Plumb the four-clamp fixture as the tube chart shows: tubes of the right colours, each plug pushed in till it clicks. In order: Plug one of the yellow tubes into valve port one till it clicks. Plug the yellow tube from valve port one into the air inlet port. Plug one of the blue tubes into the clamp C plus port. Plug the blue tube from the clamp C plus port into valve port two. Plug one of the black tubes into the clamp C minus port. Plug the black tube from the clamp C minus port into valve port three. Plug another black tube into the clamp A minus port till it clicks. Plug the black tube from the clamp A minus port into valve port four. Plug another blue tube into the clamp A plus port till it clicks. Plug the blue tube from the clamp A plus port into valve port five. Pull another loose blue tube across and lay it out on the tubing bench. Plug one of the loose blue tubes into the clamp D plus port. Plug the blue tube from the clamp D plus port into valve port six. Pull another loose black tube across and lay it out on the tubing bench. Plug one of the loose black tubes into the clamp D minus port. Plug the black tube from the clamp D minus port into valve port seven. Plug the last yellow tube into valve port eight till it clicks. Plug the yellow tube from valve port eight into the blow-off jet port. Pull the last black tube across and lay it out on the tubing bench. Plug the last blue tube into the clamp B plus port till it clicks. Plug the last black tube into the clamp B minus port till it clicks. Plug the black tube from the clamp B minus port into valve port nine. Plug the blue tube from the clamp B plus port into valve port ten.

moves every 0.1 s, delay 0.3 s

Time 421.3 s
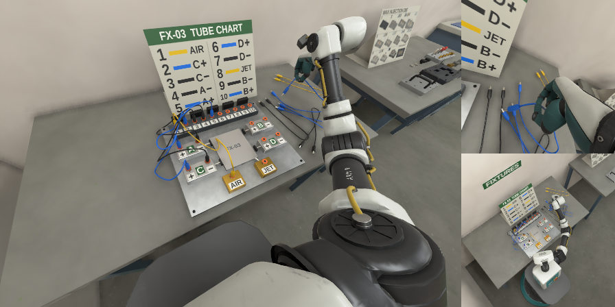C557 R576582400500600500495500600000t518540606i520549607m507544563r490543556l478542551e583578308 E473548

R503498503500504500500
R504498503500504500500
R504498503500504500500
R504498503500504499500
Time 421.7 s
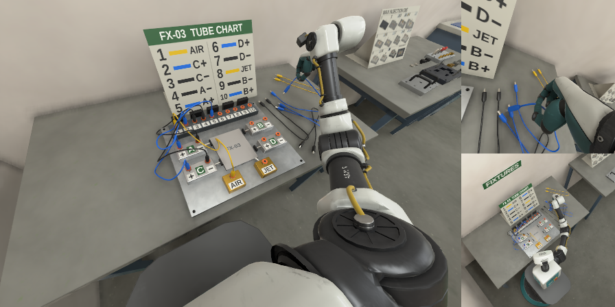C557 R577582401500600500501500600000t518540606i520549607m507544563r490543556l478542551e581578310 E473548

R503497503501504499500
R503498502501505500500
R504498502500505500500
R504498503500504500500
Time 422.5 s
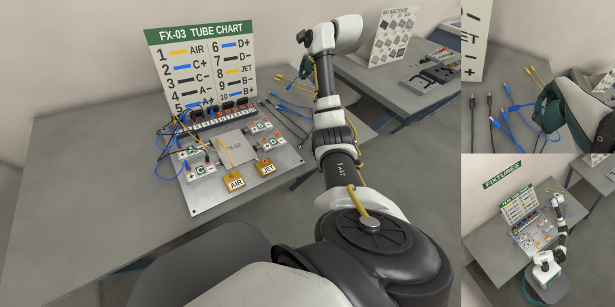C557 R581582405500600500514500599000t518540606i520549607m507544563r490543556l478542551e576577313 E473548

R504498502501505499500
R503498502500504500500
R504498503500504500500
R503499503500505500500
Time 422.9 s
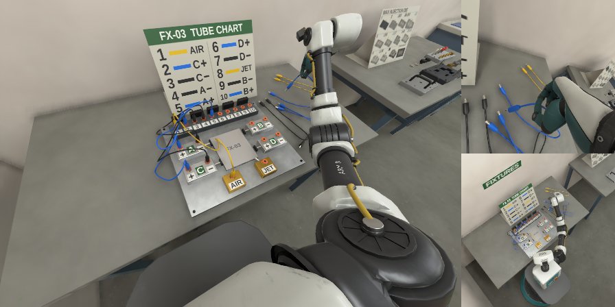C557 R583582407500600500519500598000t518540606i520549607m507544563r490543556l478542551e574576315 E473548

R504499502500505500500
R504499502500505500500
R504499503500504500500
R503499503501504499500
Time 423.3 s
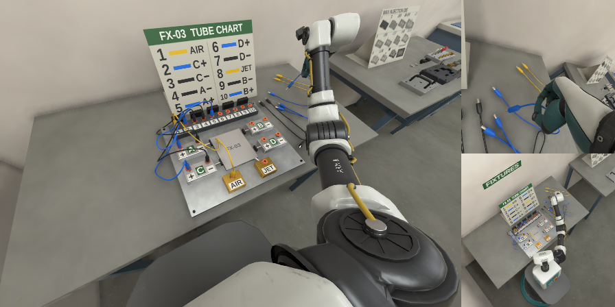C557 R585583409500600500526500596000t518540606i520549607m507544563r490543556l478542551e571575316 E473548

R503498503501505499500
R504499502500505500500
R504498502500505500500
R504499502500505500500
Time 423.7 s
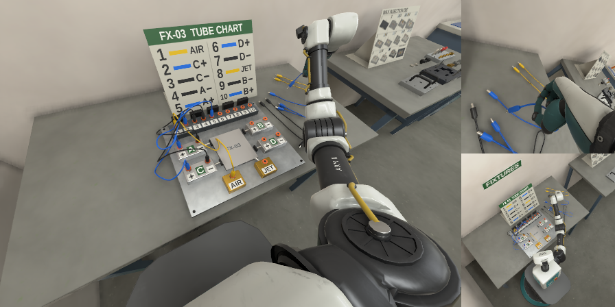C557 R586583411500600500532499595000t518540606i520549607m507544563r490543556l478542551e569574318 E473548

R503499503500505500500
R503498503500504500500
R503499502500504499500
R503501501501504499500
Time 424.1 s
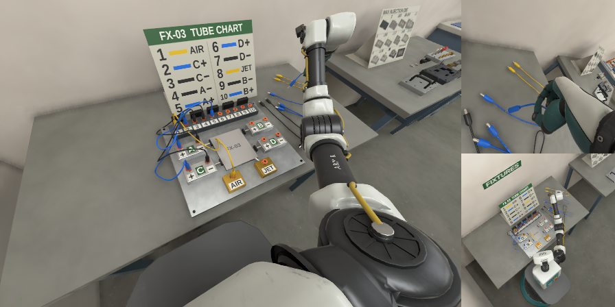C557 R588583412500600500538500592000t518540606i520549607m507544563r490543556l478542551e567572319 E473548

R502502501501504500500
R502503501500504500500
R502503501500504500500
R502503501500504500500
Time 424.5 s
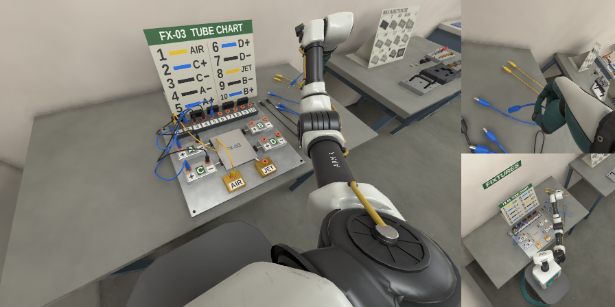C557 R590584414501600500544500590000t518540606i520549607m507544563r490543556l478542551e565570320 E473548

R502502501500504500500
R502502501500504500500
R502502500501504500500
R503503500501504499500
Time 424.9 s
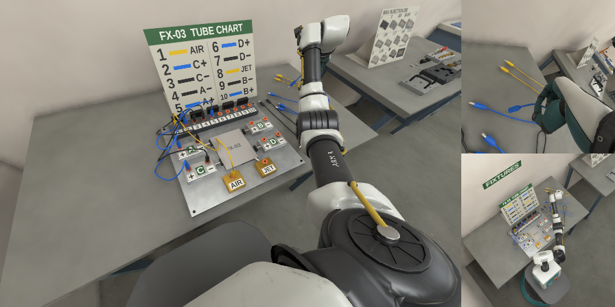C557 R591586415500600500549500587000t518540606i520549607m507544563r490543556l478542551e563569321 E473548

R503503501500504499500
R501503501500504500500
R501502501500504500500
R502502501500504500500
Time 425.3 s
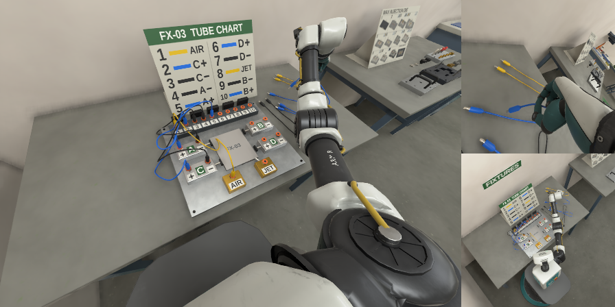C557 R592588416500600500553499585000t518540606i520549607m507544563r490543556l478542551e562569321 E473548

R503502501500504500500
R503506500500505500500
R506519500501509500500
R508533500501514500500
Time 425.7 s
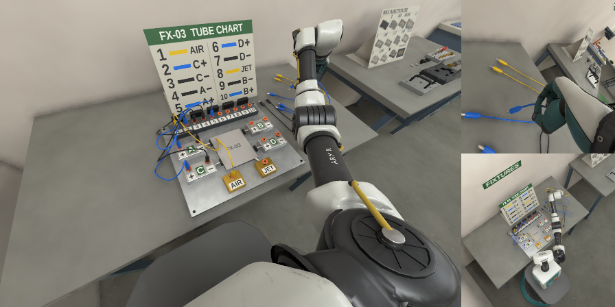C557 R593590417500600500559500581000t518540606i520549607m507544563r490543556l478542551e560566323 E473548

R509536500500515499500
R506522499500510499500
R503509496
R502503494
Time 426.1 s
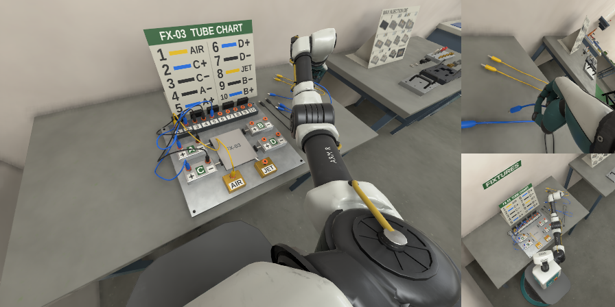C557 R595598418500600500568500573000t518540606i520549607m507544563r490543556l478542551e558566323 E473548

R502502494
R502502495
R501503495
R501504495
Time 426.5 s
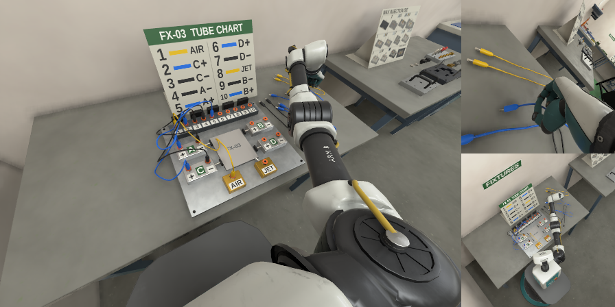C557 R598605418501600500574500567000t518540606i520549607m507544563r490543556l478542551e557566324 E473548

R501503495
R502502495
R502503495
R502503495
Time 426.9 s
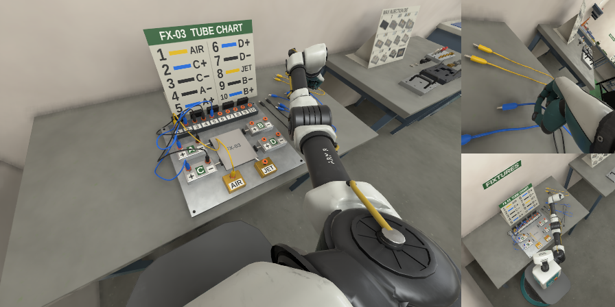C557 R598607417501600500574500567000t518540606i520549607m507544563r490543556l478542551e558568323 E473548

R501503495
R501503495500501501500
R501503495
R501503495
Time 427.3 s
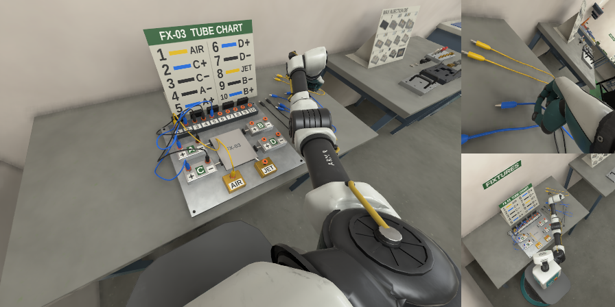C557 R599610416501600500574500567000t518540606i520549607m507544563r490543556l478542551e559571322 E473548

R501503495
R502503495
R502502495
R502502495
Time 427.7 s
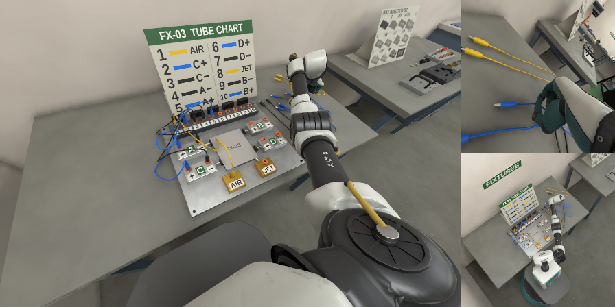C557 R600612416500600500575500566000t518540606i520549607m507544563r490543556l478542551e560572321 E473548

R502503495
R502503495
R502502495
R501502495
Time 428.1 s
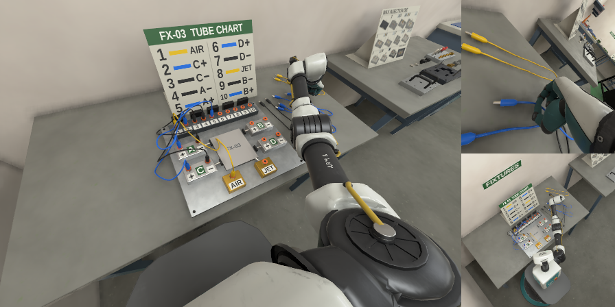C557 R601614415500600500575500566000t518540606i520549607m507544563r490543556l478542551e561574320 E473548

R501502495
R501502495
hold
R500499497
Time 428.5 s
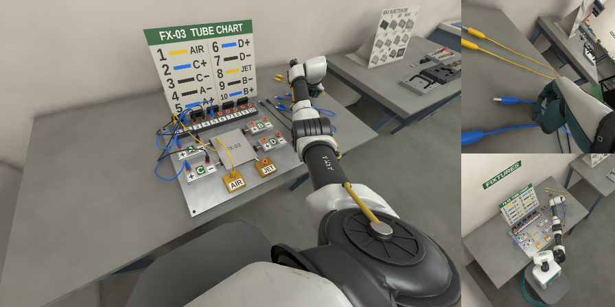C557 R602616414500600500575500566000t518540606i520549607m507544563r490543556l478542551e562576319 E473548

hold
hold
hold
hold
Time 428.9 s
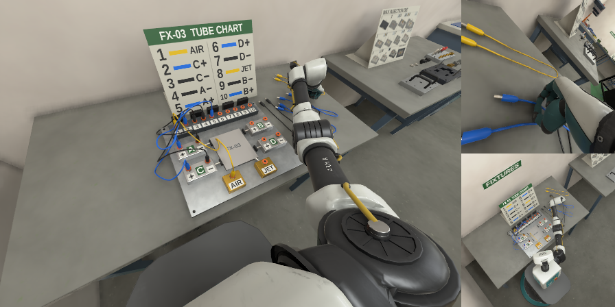C557 R602617413500600500575500566000t518540606i520549607m507544563r490543556l478542551e563577318 E473548

R499498497
hold
hold
R499497497
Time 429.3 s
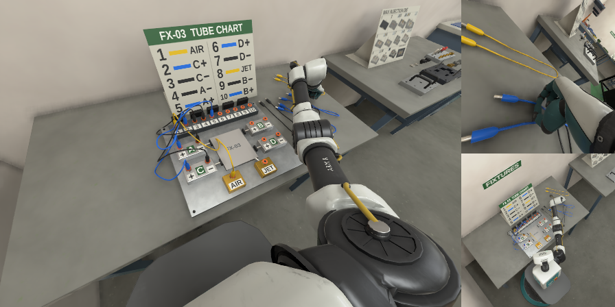C557 R602617413500600500575500566000t518540606i520549607m507544563r490543556l478542551e563577318 E473548

hold
hold
hold
hold
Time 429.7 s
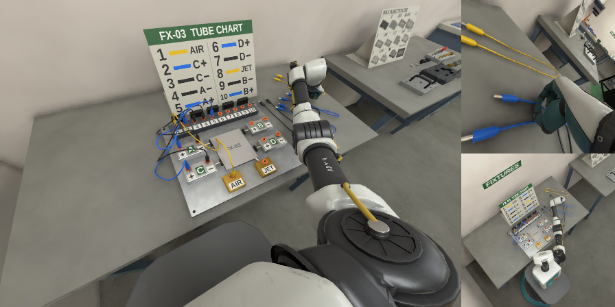C557 R602617413500600500575500566000t518540606i520549607m507544563r490543556l478542551e563577318 E473548

hold
R500498498i505481484
R500499499t501513494i502489493m500500502r500499501l501499501
Rt497492507i498512507m499499507r500498505l501499504
Rt498472510i496529509m499499506r500499506l501498507
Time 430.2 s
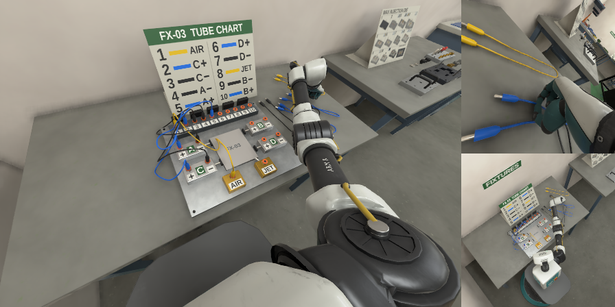C557 R602617413500600500575500566000t518540606i520549607m507544563r490543556l478542551e563577318 E473548

R500497497t496469509i496533509m499500509r500498508l500499504
Rt498470504i496535504m500500505
R499501497t497476501i497526501m500500504l500500502
R499500498t498483499i498519499
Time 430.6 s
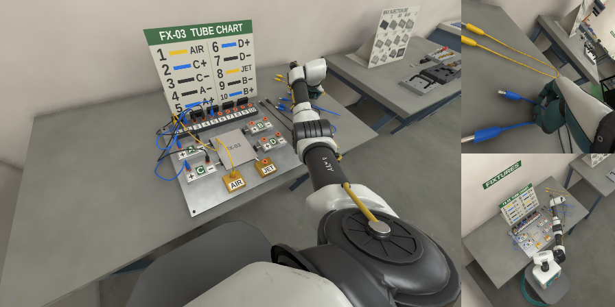C557 R603616414500600500575500566011t516528613i517565614m506543569r490542561l479540556e563576319 E473548

R499498498r500500501
R499494497t500495500i500503500
R499490497t501500501i500498501l500499501
R500487497t502508501i501490501
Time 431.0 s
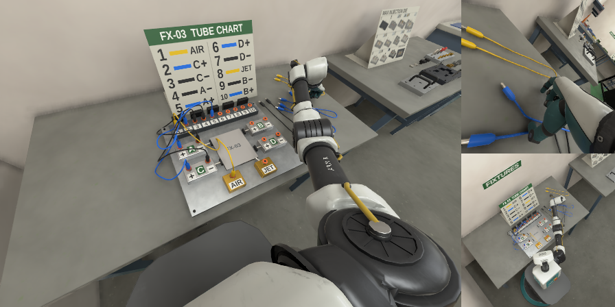C557 R603616414500600500575500566052t513502615i514595616m506543574r490540565l479540558e563576319 E473548

R499486497t502510501i501488501
R499485497i501490501
R499484498t501504500
R500483498t502501500
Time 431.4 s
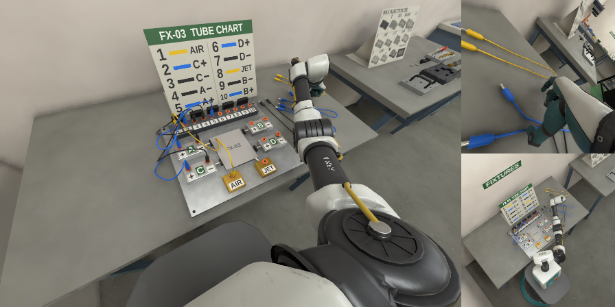C557 R603613413500600500575500566050t514502616i514592617m506543574r490540566l478539559e564576319 E473548

R500481498t500501500
R500480498
R499481497
R499484497
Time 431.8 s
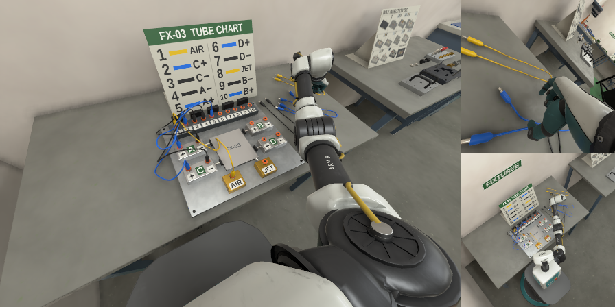C557 R602607413500600500575500566041t516508616i515585618m506543574r490540566l478539560e564574319 E473548

R500489498
R500493498
hold
hold
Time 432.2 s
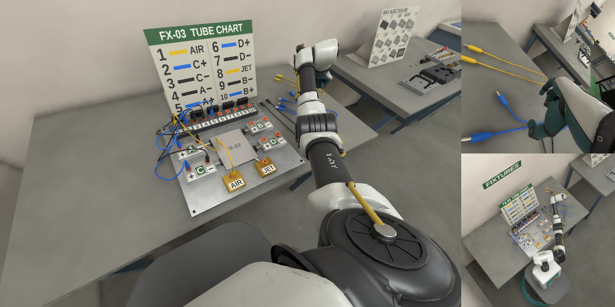C557 R602601413500600500575500566040t515509616i515585618m506543574r490540566l478539560e564572320 E473548

hold
R500488498t501509492i501488490
R501478498500499500500t502512490i502488490
R503470497498494500500i502490492
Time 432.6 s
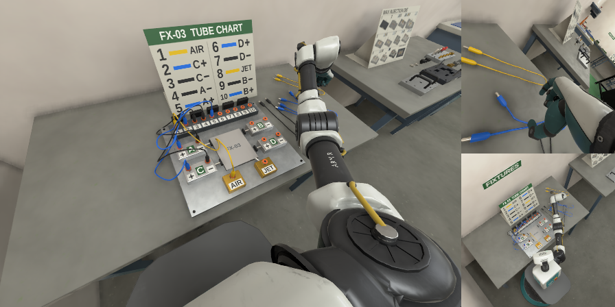C557 R603600413500600500575500566040t515509616i515585618m506543574r490540566l478539560e564571320 E473548

R504469494495489501500t501507496i501494498
R505471492494485502500t501509499i501495500
R505477492494483502500i501495500
R505484493495485501500t500502500i500498499
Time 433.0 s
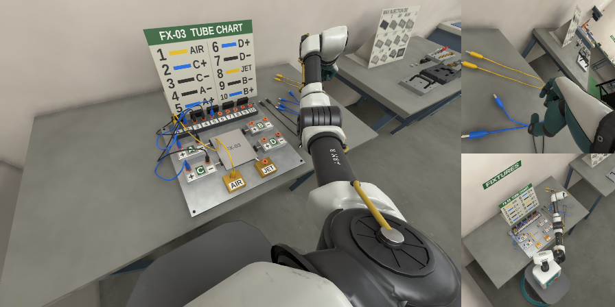C557 R604592413500600498571502570022t517520607i517573608m506543574r490540566l478539560e564567322 E473548

R504488494496489501500t500503498i501490496m500500498r500501498l501501498
R501492495498494500500t500499500i500498500m500500501r500501500l501500500
Rt500501500i500500501m500500501r500500501
R499498497t501507498i501495499m500500499r500500499l500500499
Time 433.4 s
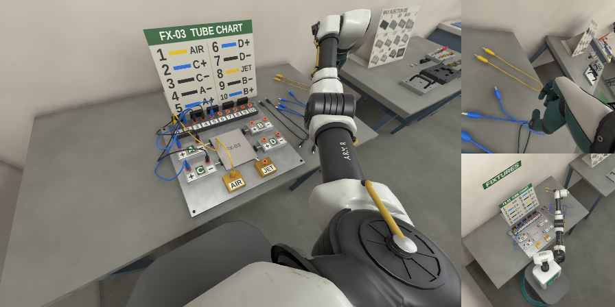C557 R606584411499599489555510583013t517527607i517567607m506543574r490540566l478539560e565558323 E473548

Rt500501500i500501500m500501500r500499500l500500501
hold
Rm500500501r500500501l500500501 B499498503
B497491513
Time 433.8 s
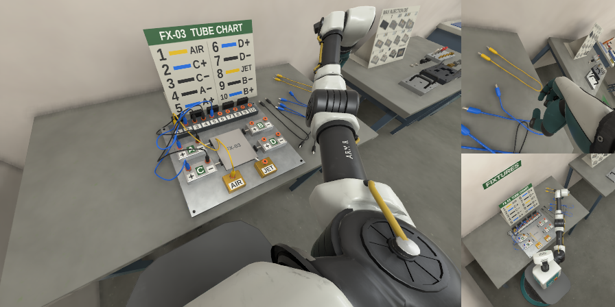C557 R606583410499599488552511585006t518531605i518562607m506543573r490540565l479539559e566556323 E473548

B494481527
B492471539
B490465548
B489462552
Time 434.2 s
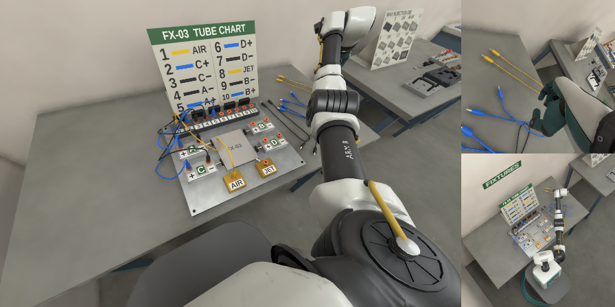C557 R607582410500599488552510585010t517529606i518565607m506543574r490540566l479539560e567556324 E473548

B489463552
B490467546
B492473538
B495482526
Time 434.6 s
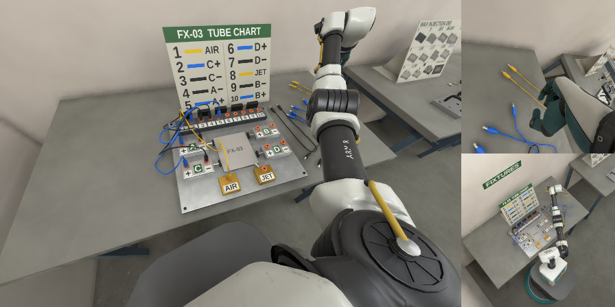C557 R606583410499599488552511585010t517529606i518565607m506543574r490540566l479539560e565555322 E473548

B498491512
hold
hold
hold
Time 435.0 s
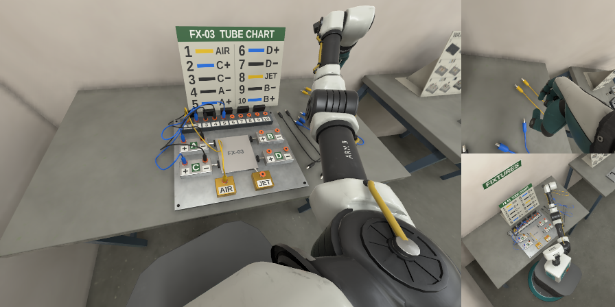C557 R605583410499599488552511585010t517529606i518565607m506543574r490540566l479539560e564556323 E473548

hold
hold
hold
hold
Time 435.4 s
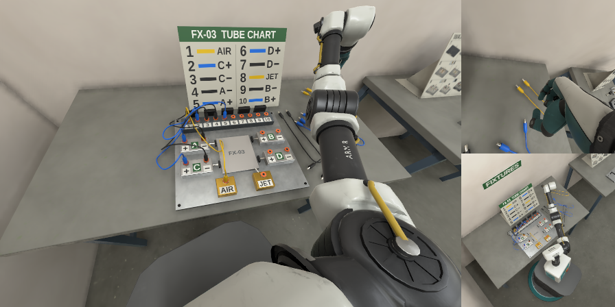C557 R606583410499599488552511585010t517529606i518565607m506543574r490540566l479539560e566556324 E473548

hold
R501495495499495500500
R504492493498488501500
R507489490497481501500
R508489487496476501500
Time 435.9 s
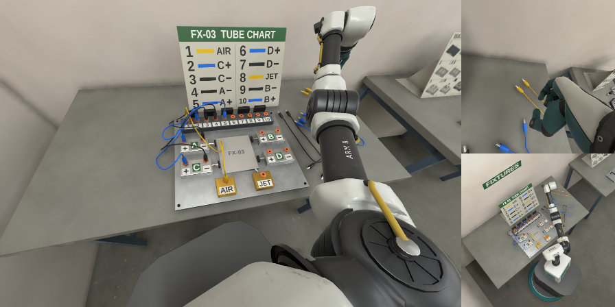C557 R606583410499599488551511585010t517529606i518565607m506543574r490540566l479539560e566555323 E473548

R509491486497473501500
R509493485499472500500
R509495485501471500500
R509497485502471499500
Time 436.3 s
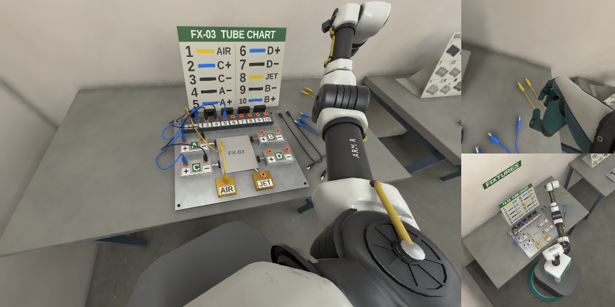C557 R609580407502599484530515594010t517529606i518565607m506543574r490540566l479539560e569551323 E473548

R508498485504471499500
R507498486506471498500
R507498486507472498500
R506498487508472497500
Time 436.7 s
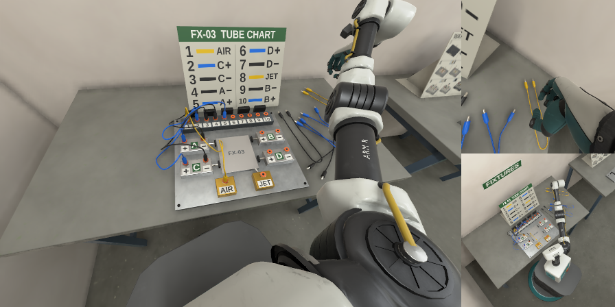C557 R613578403508599486490515598010t517529606i518565607m506543574r490540566l479539560e575550320 E473548

R505498487510473497500
R504498488511473497500
R504498489512474496500
R502499490514475496500
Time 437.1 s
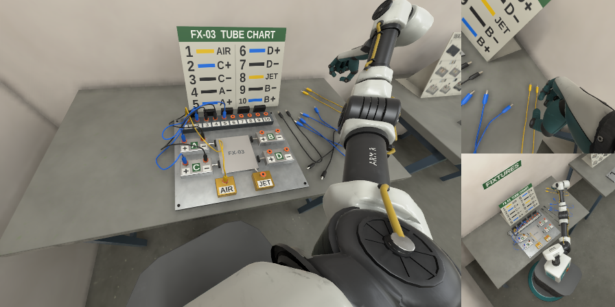C557 R617578399516599502448507585010t517529606i518565607m506543574r490540566l479539560e588555313 E473548

R501501491515475496500
R500503492515476495500
R498507493516477495500
R497512493516478495500
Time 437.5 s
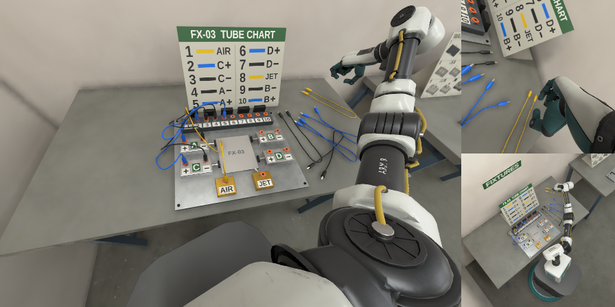C557 R619578396517595526421498561010t517529606i518565607m506543574r490540566l479539560e599557303 E473548

R496516494516480496500
R495520495516482496500
R494526495517483496500
R493531495517483496500
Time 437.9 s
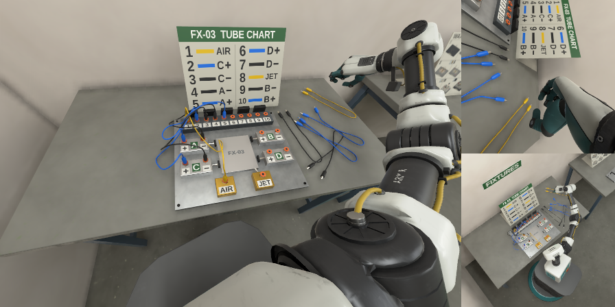C557 R618581396513587548406495534010t517529606i518565607m506543574r490540566l479539560e607554294 E473548

R492532496517484496500
R491530497516486496500
R493526496511491497500
R496522496
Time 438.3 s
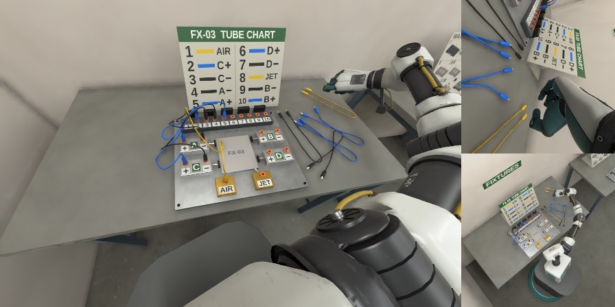C557 R615593396502571571400497506010t517529606i518565607m506543574r490540566l479539560e611551289 E473548

R498514496
R498507497
hold
R499499496
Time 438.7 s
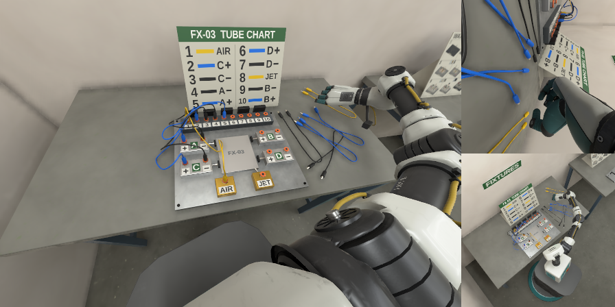C557 R613603397496561579400500495010t517529606i518565607m506543574r490540566l479539560e610556290 E473548

hold
hold
hold
hold
